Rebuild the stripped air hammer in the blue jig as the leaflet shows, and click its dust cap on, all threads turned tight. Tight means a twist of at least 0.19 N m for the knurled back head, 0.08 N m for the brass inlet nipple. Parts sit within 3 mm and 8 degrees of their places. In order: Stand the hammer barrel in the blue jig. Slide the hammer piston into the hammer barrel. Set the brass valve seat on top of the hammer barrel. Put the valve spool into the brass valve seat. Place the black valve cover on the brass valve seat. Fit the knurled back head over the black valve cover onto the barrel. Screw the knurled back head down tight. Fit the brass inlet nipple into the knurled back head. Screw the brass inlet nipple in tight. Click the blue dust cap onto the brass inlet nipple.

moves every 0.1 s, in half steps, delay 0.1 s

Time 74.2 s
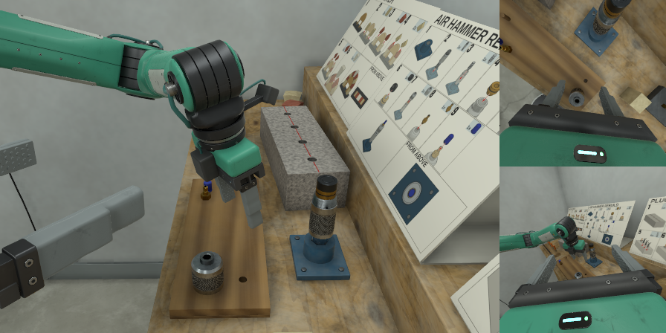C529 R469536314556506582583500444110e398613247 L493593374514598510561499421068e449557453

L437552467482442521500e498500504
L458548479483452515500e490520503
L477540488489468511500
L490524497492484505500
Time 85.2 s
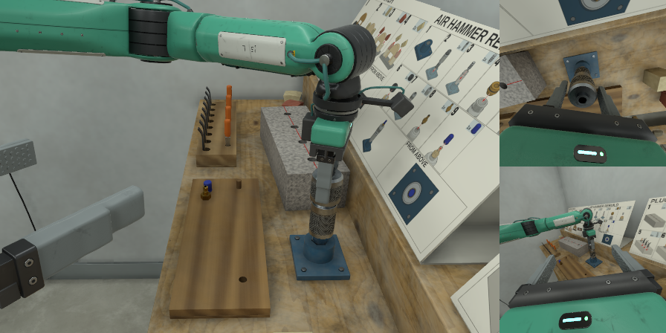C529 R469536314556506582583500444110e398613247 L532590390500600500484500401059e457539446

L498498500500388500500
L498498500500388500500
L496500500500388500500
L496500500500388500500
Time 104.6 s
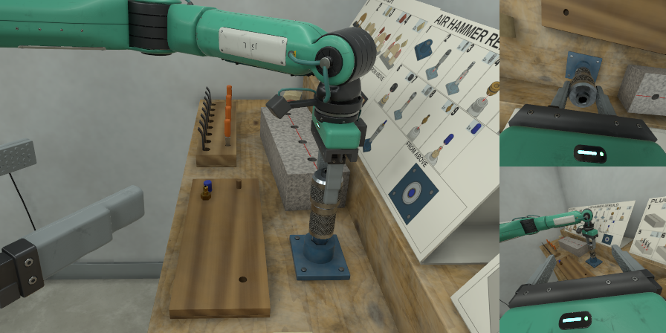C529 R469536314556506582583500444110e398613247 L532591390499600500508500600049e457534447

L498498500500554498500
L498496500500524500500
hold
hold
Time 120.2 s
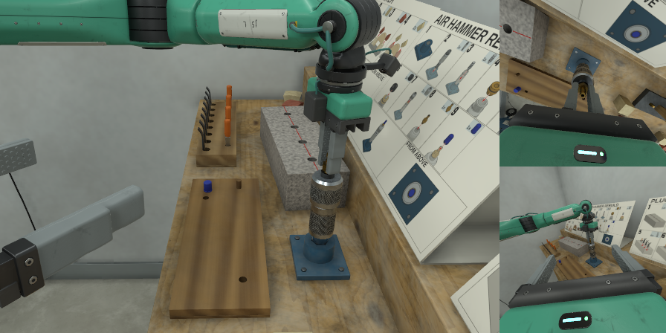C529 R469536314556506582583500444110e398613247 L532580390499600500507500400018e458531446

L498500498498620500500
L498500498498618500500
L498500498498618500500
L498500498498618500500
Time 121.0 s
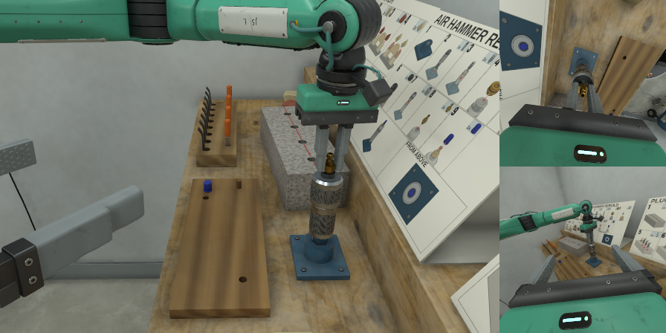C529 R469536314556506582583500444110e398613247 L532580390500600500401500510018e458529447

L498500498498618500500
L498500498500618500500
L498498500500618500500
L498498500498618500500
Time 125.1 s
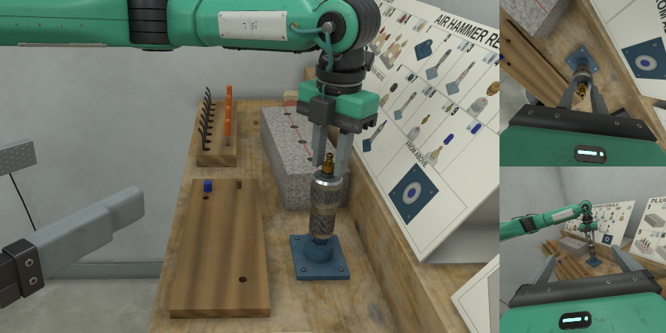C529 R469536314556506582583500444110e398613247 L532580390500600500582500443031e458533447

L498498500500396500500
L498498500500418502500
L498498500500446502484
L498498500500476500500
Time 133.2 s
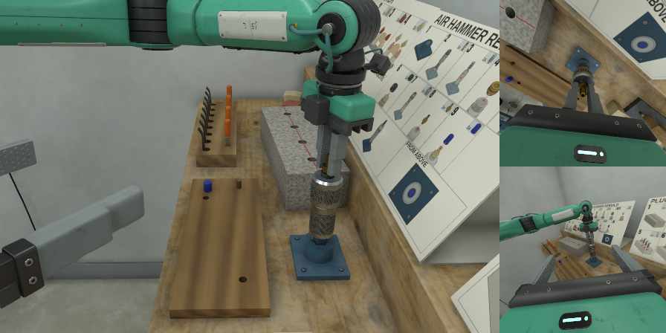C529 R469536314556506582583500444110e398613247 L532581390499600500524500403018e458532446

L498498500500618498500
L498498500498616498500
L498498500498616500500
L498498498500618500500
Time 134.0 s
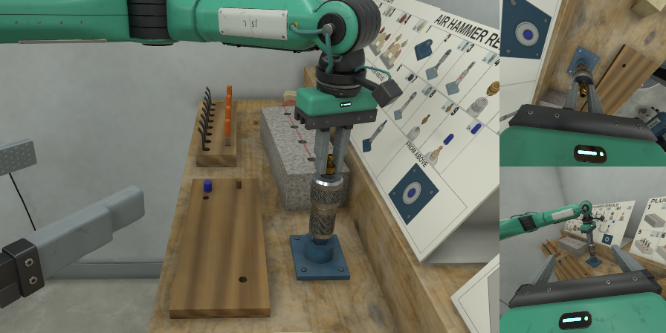C529 R469536314556506582583500444110e398613247 L532581390500600500402500481018e458530447

L498498498498618500500
L498498498500618500500
L498498498500618500500
L498498500498618500500
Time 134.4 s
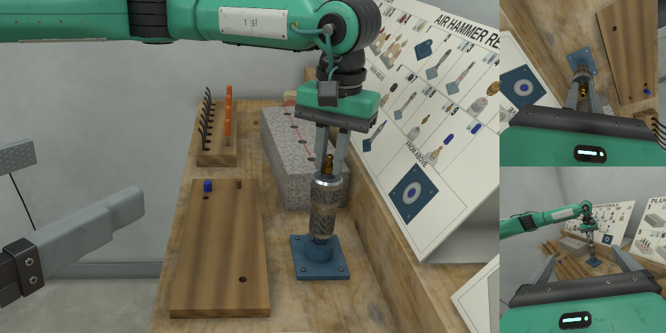C529 R469536314556506582583500444110e398613247 L532581390499600500429499570018e458529447

L498498500498616500500
L498498500498616500500
L498498498500618500500
L498498498500606498500
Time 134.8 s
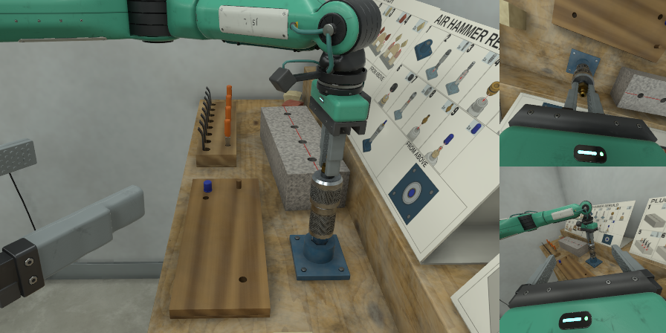C529 R469536314556506582583500444110e398613247 L532581390499600500507500600018e458528447

L498498500498584500500
L498498500498554500500
L498498498500524500500
hold
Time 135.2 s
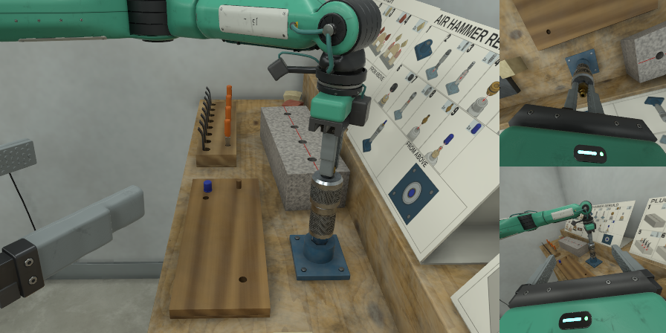C529 R469536314556506582583500444110e398613247 L532581390499600500548500588018e458528447

hold
hold
L496498500498500500513
hold
hold
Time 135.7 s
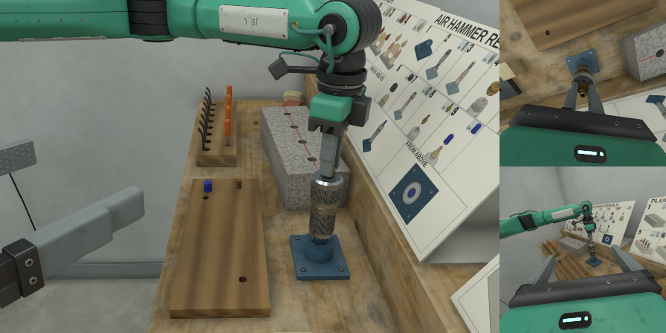C529 R469536314556506582583500444110e398613247 L532581390499600500548501588031e458528447

hold
L498498500500486500500
L498498500500462500500
L498498500502434500500
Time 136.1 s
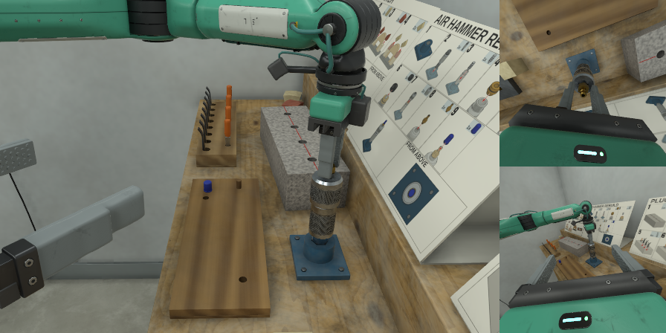C529 R469536314556506582583500444110e398613247 L532581390499600500541501591031e458528447

L498498502502412500500
L498498500500400500500
L496498500500396500500
L496498500500396500500
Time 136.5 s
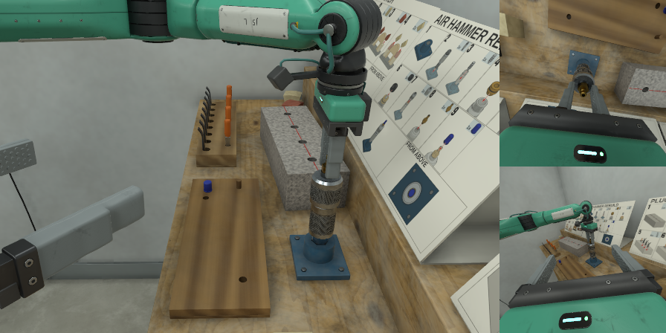C529 R469536314556506582583500444110e398613247 L532581390499600500478500597031e458529447

L498498502500396500500
L498498502500396500500
L498498500500396500500
L498498500502396500500
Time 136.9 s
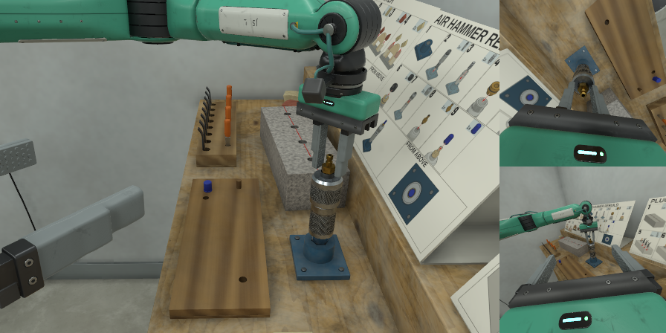C529 R469536314556506582583500444110e398613247 L532581390499600500416500555031e458529447

L496498500502396500500
L496498500500396500500
L498498500500396498500
L498498500500396500500
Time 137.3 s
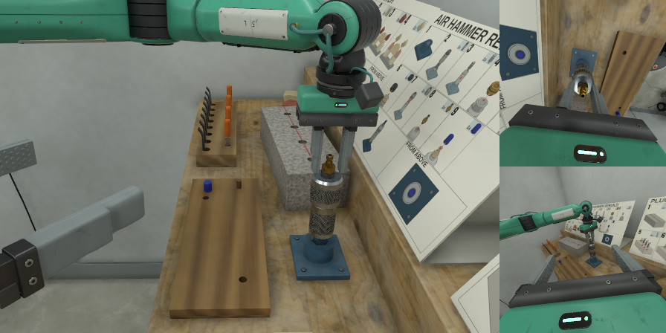C529 R469536314556506582583500444110e398613247 L532581390499600500402499481031e458530447

L498498500500396500500
L498498500500406500500
L498498500500422500500
L498498500500448500484
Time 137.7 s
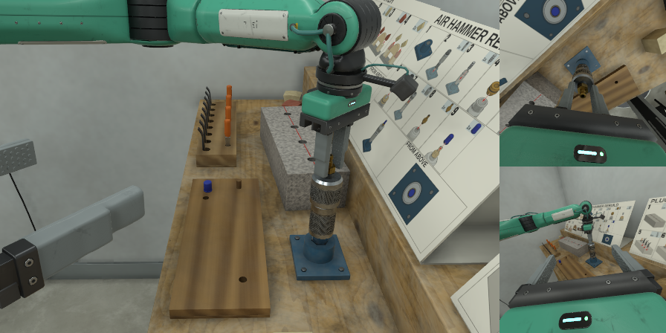C529 R469536314556506582583500444110e398613247 L532581390499600500438499421031e458531447

L496498500500476500500
hold
hold
L498498500502516500500
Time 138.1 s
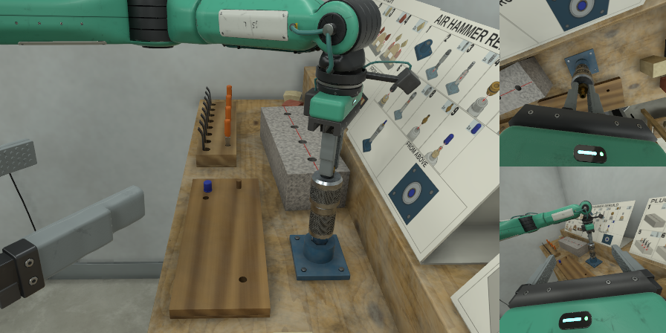C529 R470536314556506582583501444110e398613247 L532581390499600499452499412018e458531447

L498498500500542500495
L496498500500570500500
L496498500500594498500
L498498500500608500500
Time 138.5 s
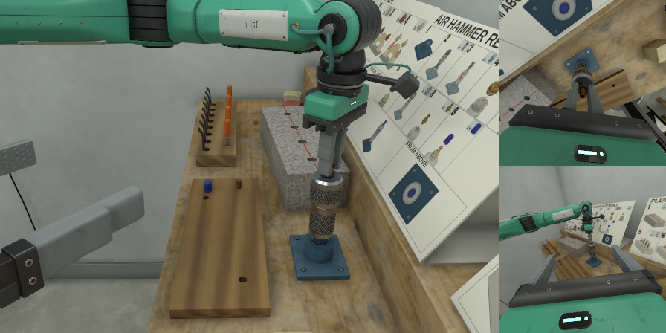C529 R469536314556506582583500444110e398613247 L532581390500600500423500436018e458530447

L498498500500612500500
L498498500500612500500
L498498500498614500500
L498498500498614500500
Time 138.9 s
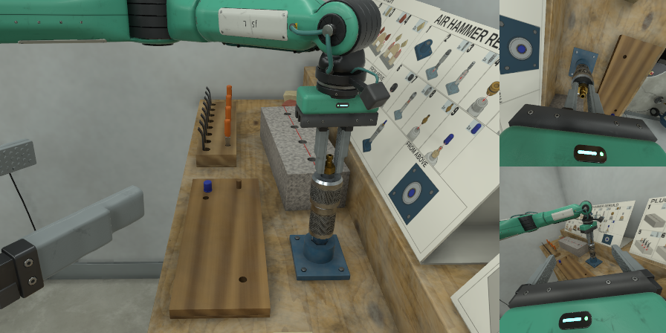C529 R469536314556506582583500444110e398613247 L532581390499600500401499512018e458530447

L498498500498612498500
L498498500498612498500
L498498500500612500500
L500498500500604500500
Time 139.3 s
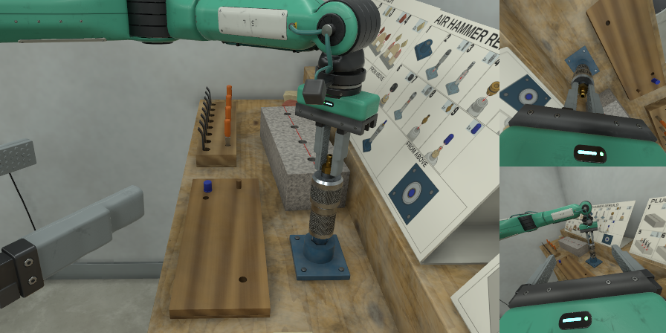C529 R469536314556506582583500444110e398613247 L532581390499600500442500582018e458529447

L500498500500588500500
L498498500500572498500
L498498500498560498500
L498498500498550500500
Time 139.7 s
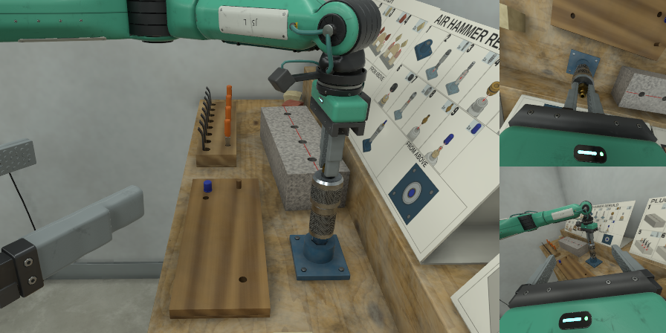C529 R469536314556506582583500444110e398613247 L532581390499600500494500600018e458529447

L500498500500542500500
L500498498500530498500
L498498498500514498500
L498498500500506500500
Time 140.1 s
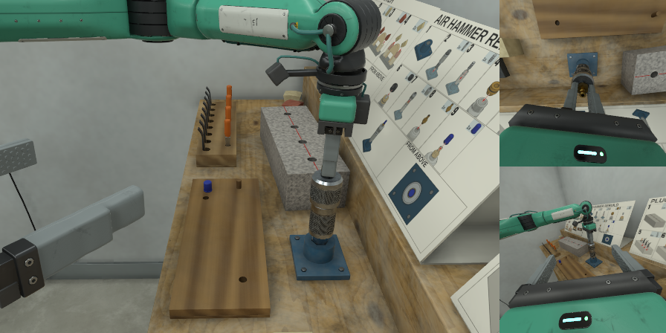C529 R469536314556506582583500444110e398613247 L532581390500600500524500597020e458528447

hold
hold
L498498500500502500514
hold
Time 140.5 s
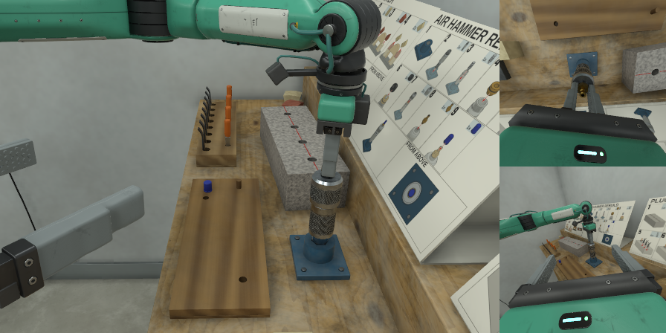C529 R469536314556506582583500444110e398613247 L532581390499600500525500597020e458528447

hold
L496498500
L496492500500500498503
L496478500
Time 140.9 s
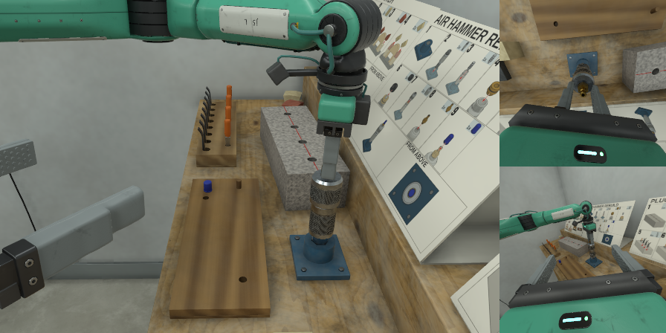C529 R469536314556506582583501444110e398613247 L532581390499600500526500597037e458528447

L494464502500496500500
L490452505500490502500
L479460514500474506500
L466484525501452508500
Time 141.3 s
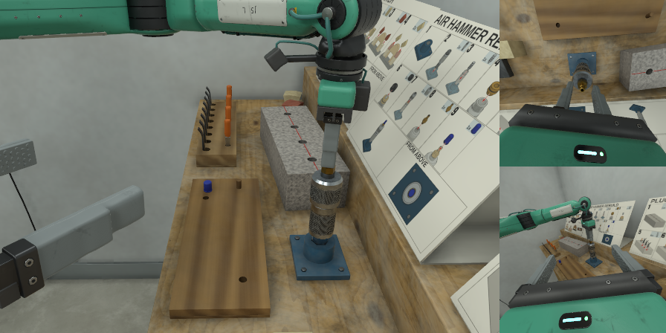C529 R469536314556506582583500444110e398613247 L531573391499600500520500598037e457525449

L453508538499432512500
L443526546497416514500
L438534549495406516500
L435536547493404517500
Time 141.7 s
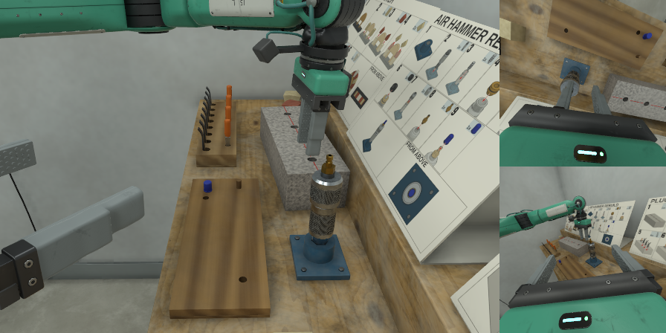C529 R469536314556506582583501444110e398613247 L521576399491600496468501595037e451529460

L437536547491404515500
L437536547489404511500e434526581
L439536547487402509500e426522582
L441534547485402507500e414520583
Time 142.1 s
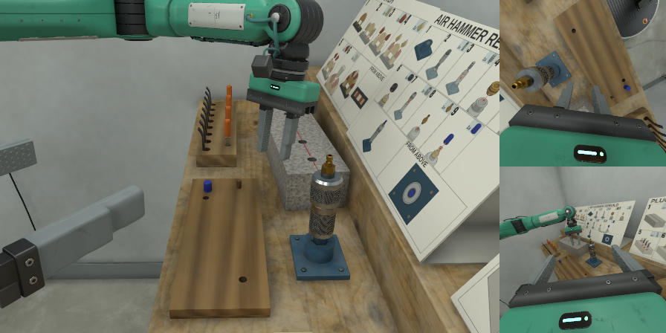C529 R470536314556506582583500444110e398613247 L507584409490598482414500550037e436534478

L443536546484404505500
L445534548484404501500
L448536550484402497500
L448536552484402495500
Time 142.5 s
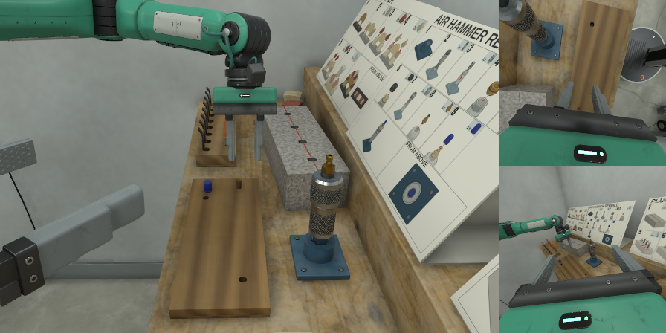C529 R469536315556506582583500444110e398613247 L496592419506595468402500481037e414537494

L448536552485404493500
L450534554487404489500
L454534552489406487500
L457536547491408487500
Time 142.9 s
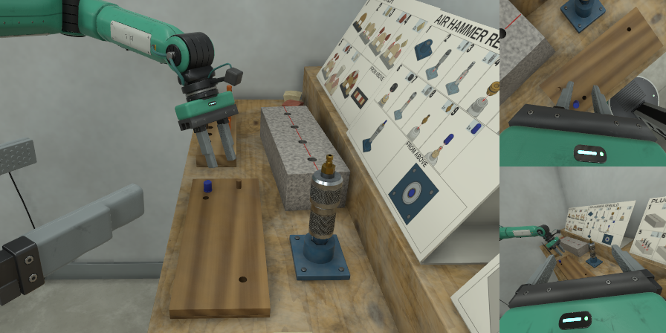C529 R469536315556506582583500444110e398613247 L485600430535590473438500421037e392536503

L467540539495414488500
L480540530497422488500
L489534519499436488500
L495526510499454492500e519518493
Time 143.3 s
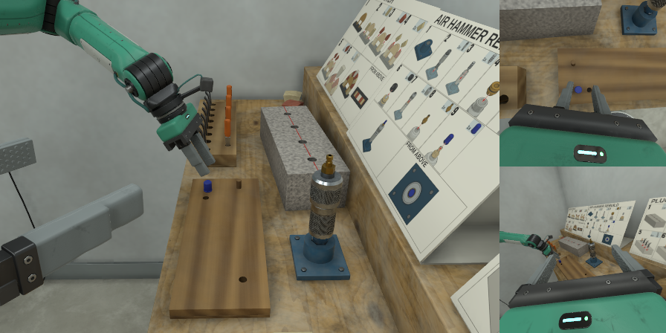C529 R469536315556506582583500444110e398613247 L479608438552585496493500400037e388539504

L498516504500472496500
hold
hold
hold
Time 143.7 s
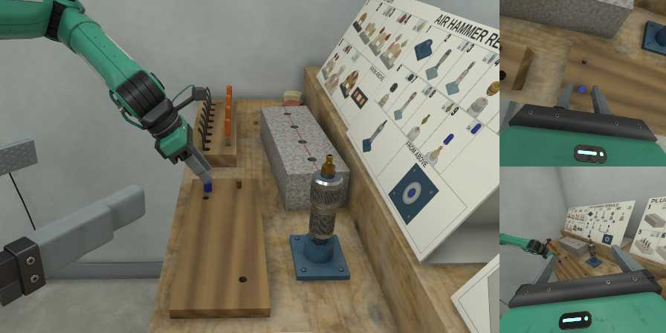C529 R470536315556506582583500444110e398613247 L479611439554584505510499401037e390540503

L500510500502500500500
L502524498
L504530498
L504528498
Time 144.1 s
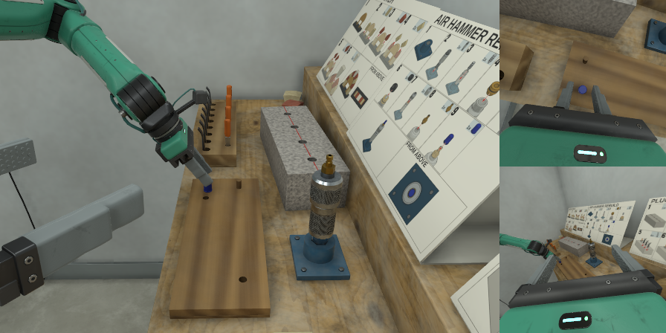C529 R469536315556506582583500444110e398613247 L480615439554584506510500401037e391542503

L502516498
L498504498
hold
hold
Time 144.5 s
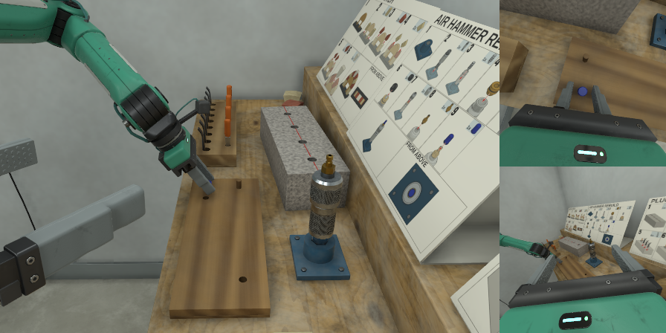C529 R469536315556506582583500444110e398613247 L480618439554584505510500401037e392543502

L498498500500500498463
hold
hold
hold
hold
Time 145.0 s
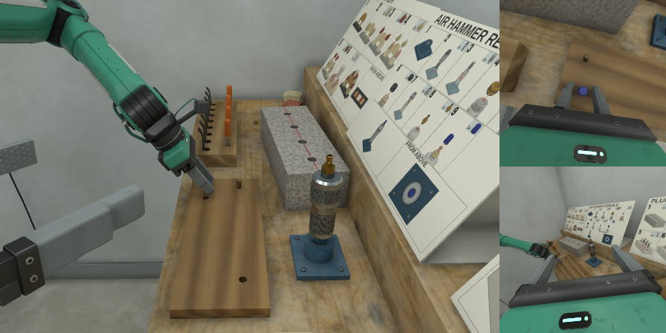C529 R469536315556506582583500444110e398613247 L480618439555583505510500401037e391543502

hold
hold
hold
L498494498
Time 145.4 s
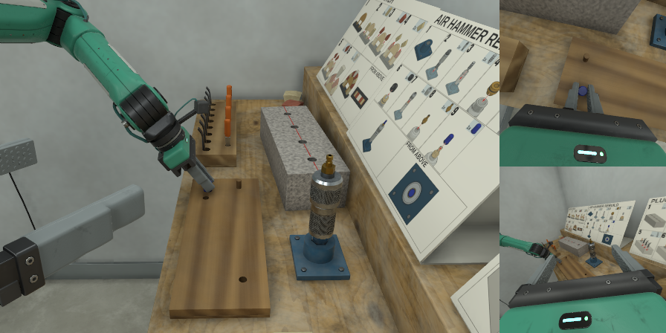C529 R469536315556506582583500444110e398613247 L480618439555583505510500401017e391543502

L498482498
L500468496
L505444492500502500500
L515426483500504500500
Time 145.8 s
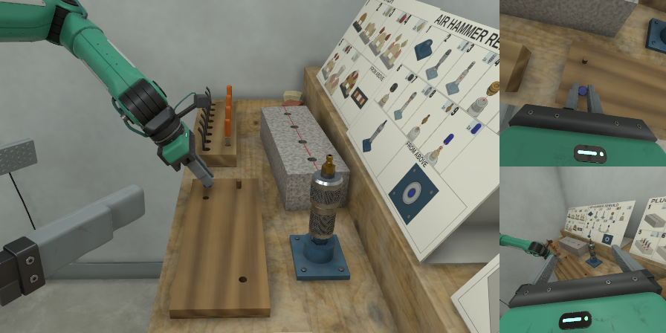C529 R469536315556506582583500444110e398613247 L481612438555583505509500400017e391541503

L531420466500506502500
L548424450500510500500e557500482
L560428439500512500500e572500474
L563430437500514500500e578500468
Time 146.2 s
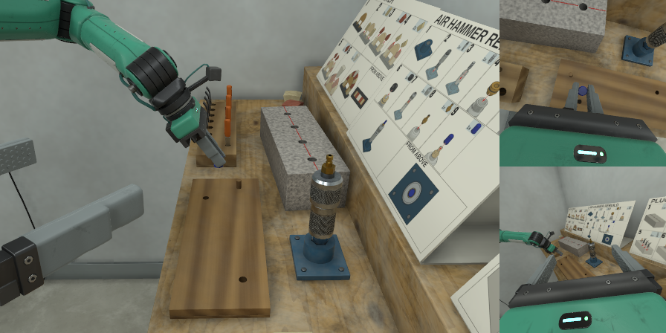C529 R470536315556506582583500444110e398613247 L490596429555584502503500400017e401540500

L565432435500514500500e579502464
L565434435500514498500e579498460
L563432435500514498500e579492456
L563432435500514500500e577488454
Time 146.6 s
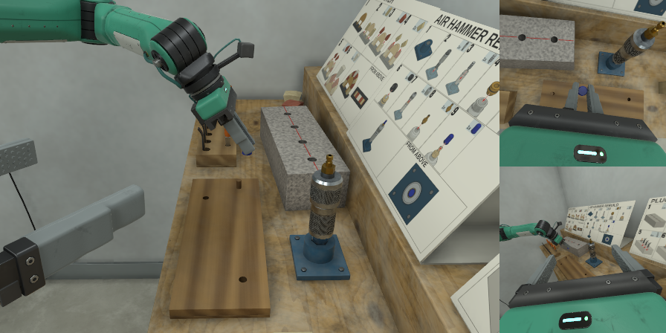C529 R469536315556506582583500444110e398613247 L505582416555584496493500400017e417539492

L563434435500514500500e576486448
L565438435500514500500e572486446
L565448435500514498500e570484443
L565464435500514498500
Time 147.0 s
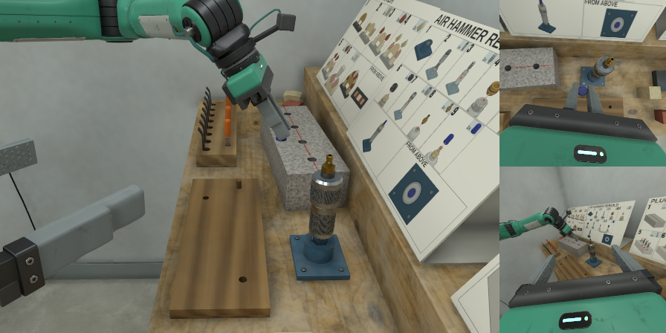C529 R469536315556506582583500444110e398613247 L519570403554584491482500402017e433536481

L562482439500514498500
L556494444500512500500
L543502457500508498500
L528504472500506498500
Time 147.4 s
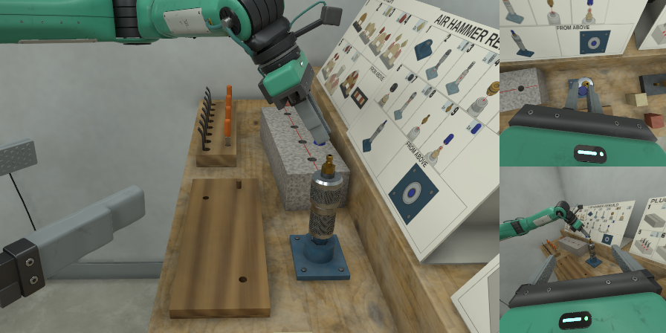C529 R470536314556506582583501444110e398614247 L532568391553584486474500403017e444536470

L511504487
hold
hold
hold
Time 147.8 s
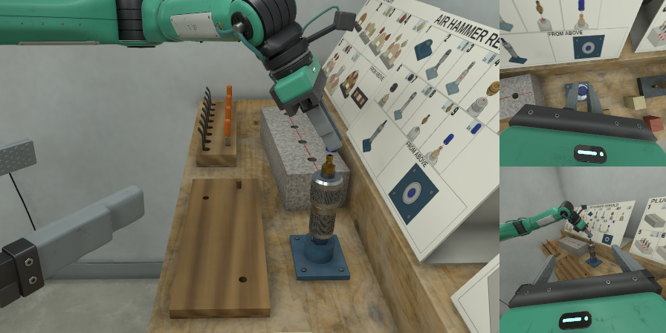C529 R469536314556506582583500444110e398614247 L533569389553584485472501404017e445536468

L496506500
L496514500
L496520500498500500500
L498520500
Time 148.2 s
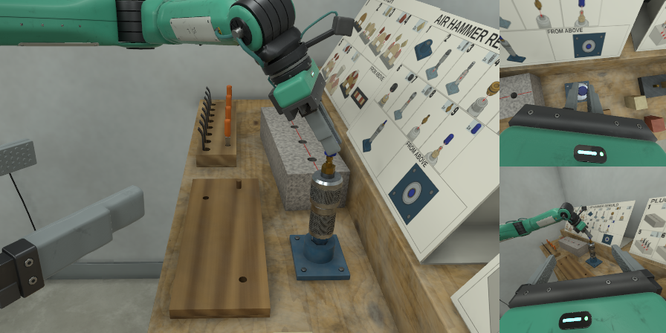C529 R469536314556506582583500444110e398614247 L533572389553584485472500404017e444538468

L498520500
L498518500
L496510500
hold
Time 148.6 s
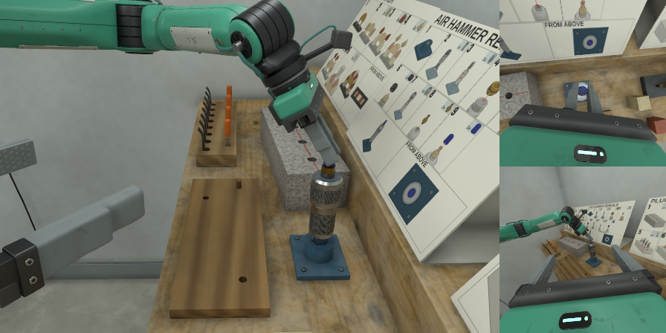C529 R469536314556506582583500444110e398614247 L533576389553584485472500404017e444539468

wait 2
L498502500
L498506500
L498512500
L498516500
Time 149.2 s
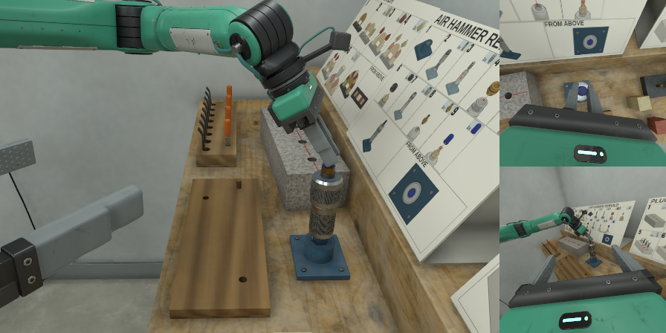C529 R469536314556506582583500444110e398614247 L533576389553583484472500404017e444540469

hold
hold
L498508500
L498502500
L498498500
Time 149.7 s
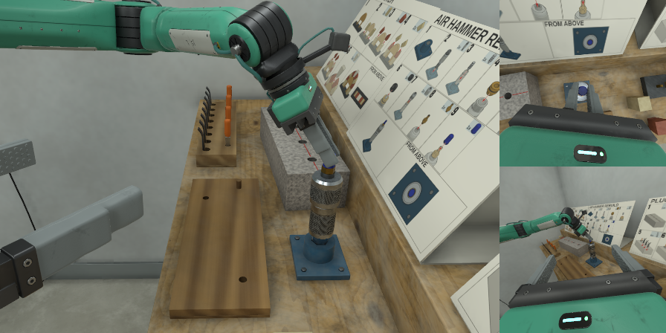C529 R469536314556506582583500444110e398614247 L533576389553583484472500404017e444540469

L498492500
hold
hold
L496490500500500500514
hold
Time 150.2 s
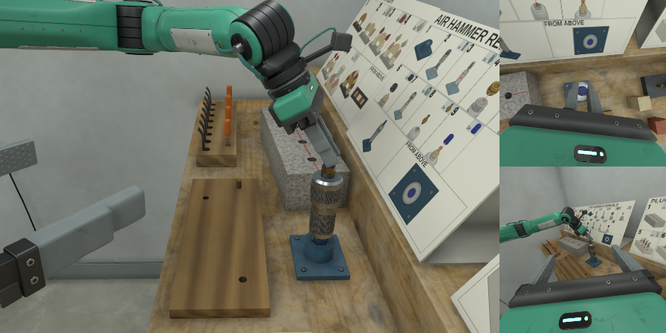C529 R470536314556506582583501444110e398614247 L533576389552584485472500404017e444540468

hold
hold
hold
hold
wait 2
